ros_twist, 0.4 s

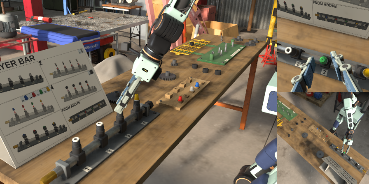R 498 273 122, 43 25 -87, 49 -87 0, 40. Base. Camera 15 924 528, 49 -77 -41, -84 -54 1

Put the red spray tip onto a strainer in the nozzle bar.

twist: {linear: {x: -0.005, y: -0.030, z: 0.043}, angular: {x: 0.00, y: 0.01, z: -0.06}}
gripper: {position: 0.040}
cmd_vel: {linear: {x: 0.000, y: 0.000}, angular: {z: 0.000}}
